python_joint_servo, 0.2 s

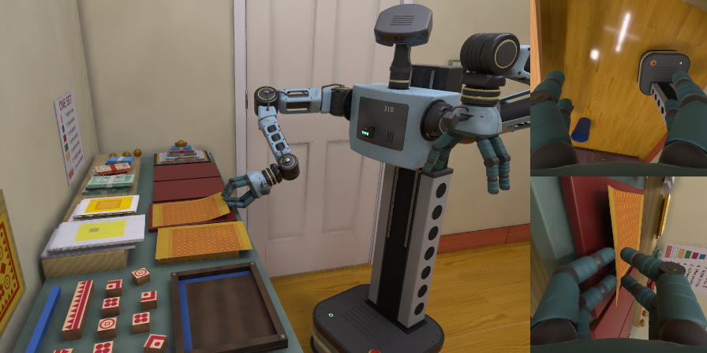R joints 93 35 -126 113 11 -84 123, 570 -183 -2, 88 -26 -40, 39 -11 92, 4, tips 19 -11 131, 19 10 131, -19 10 131, -19 -10 131. L joints 12 113 8 103 -63 103 -75, 367 435 235, 0 0 -100, 0 -100 0, 112, tips 19 66 131, 19 -66 131, -19 -66 131, -19 66 131. Torso joints 623. Base. Camera 1051 810 472, -50 -80 -34, -85 53 1
right.servo_j([1.618, 0.605, -2.200, 1.974, 0.198, -1.460, 2.142])
right.gripper.move(0.004)
right.move_thumb(0.019, -0.011, 0.131)
right.move_index(0.019, 0.010, 0.131)
right.move_middle(-0.019, 0.010, 0.131)
right.move_ring(-0.019, -0.010, 0.131)
left.servo_j([0.204, 1.971, 0.134, 1.793, -1.097, 1.800, -1.307])
left.gripper.move(0.112)
left.move_thumb(0.019, 0.066, 0.131)
left.move_index(0.019, -0.066, 0.131)
left.move_middle(-0.019, -0.066, 0.131)
left.move_ring(-0.019, 0.066, 0.131)
torso.move(0.623)
base.move(0.000, 0.000, 0.000)

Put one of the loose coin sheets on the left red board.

right.servo_j([1.600, 0.584, -2.180, 2.070, 0.206, -1.589, 2.160])
right.gripper.move(0.016)
right.move_thumb(0.019, -0.016, 0.130)
right.move_index(0.019, 0.016, 0.131)
right.move_middle(-0.019, 0.016, 0.131)
right.move_ring(-0.019, -0.016, 0.131)
left.servo_j([0.205, 1.970, 0.133, 1.793, -1.097, 1.801, -1.307])
